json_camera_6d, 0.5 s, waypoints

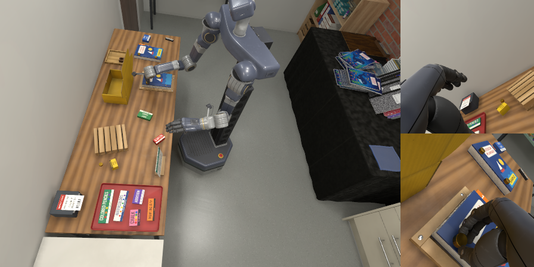R -393 -388 1671, -13 51 85, -21 -85 48, 9, tips 12 34 123, 23 61 125, 7 54 124, -10 43 56, -22 42 51. L -122 -20 1167, -68 43 59, 72 28 63, 96, tips 15 12 123, 21 -106 124, 4 -106 125, -13 -107 122, -28 -104 102. Base. Camera 1322, 14 -51 -85
{"right": {"position": [-0.393, -0.388, 1.671], "rotation": [-0.970, 0.110, -0.218, -0.205, -0.851, 0.484], "gripper": 0.009, "thumb": [0.012, 0.034, 0.123], "index": [0.023, 0.061, 0.125], "middle": [0.007, 0.054, 0.124], "ring": [-0.010, 0.043, 0.056], "little": [-0.022, 0.042, 0.051]}, "left": {"position": [-0.122, -0.020, 1.167], "rotation": [-0.102, -0.857, 0.506, 0.724, 0.285, 0.629], "gripper": 0.096, "thumb": [0.015, 0.012, 0.123], "index": [0.021, -0.106, 0.124], "middle": [0.004, -0.106, 0.125], "ring": [-0.013, -0.107, 0.122], "little": [-0.028, -0.104, 0.102]}, "base": [0.000, 0.000, 0.000]}

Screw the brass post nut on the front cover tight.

{"right": {"position": [-0.395, -0.388, 1.670], "rotation": [-0.969, 0.106, -0.221, -0.204, -0.848, 0.488], "gripper": 0.004, "thumb": [0.013, 0.033, 0.123], "index": [0.023, 0.062, 0.124], "middle": [0.006, 0.052, 0.122], "ring": [-0.010, 0.043, 0.056], "little": [-0.021, 0.042, 0.051]}, "left": {"position": [-0.122, -0.020, 1.167], "rotation": [-0.102, -0.856, 0.507, 0.724, 0.285, 0.628], "gripper": 0.096, "thumb": [0.015, 0.012, 0.123], "index": [0.021, -0.106, 0.124], "middle": [0.004, -0.106, 0.125], "ring": [-0.013, -0.107, 0.122], "little": [-0.028, -0.104, 0.102]}, "base": [0.000, 0.000, 0.000]}
